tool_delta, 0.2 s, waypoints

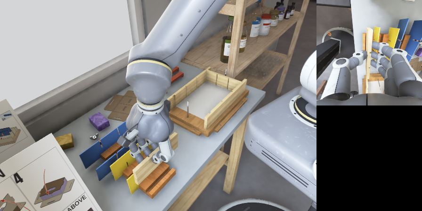R -51 514 433, -7 100 6, -74 -9 66, 6, tips 0 -16 175, 30 13 178, 0 13 178, -30 13 178. Camera 675, -4 62 78, 100 6 0

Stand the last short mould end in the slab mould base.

R483507485500499509494t500518492i500491497m500490496r500491496
